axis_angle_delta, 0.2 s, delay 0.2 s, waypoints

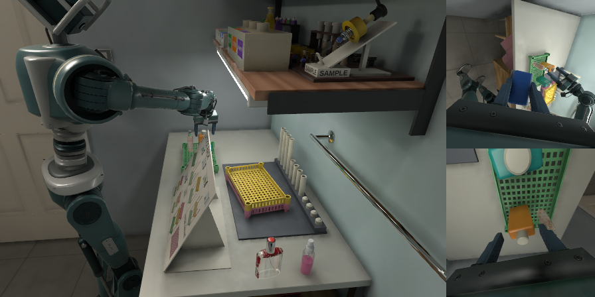R 578 70 129, 12 31 -94, -94 35 0, 74. L 338 354 265, 41 -40 -82, 58 -58 58, 35. Base. Camera -112 -1023 670, 53 72 -44, 81 -59 0

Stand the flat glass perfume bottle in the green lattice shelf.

right position: -0.3 -1.4 3.7; rotation: 0.30 0.90 0.33 0.1; gripper: 6.8
left position: 0.0 0.0 0.0; gripper: 0.0
base: 0.0 0.0 0.0
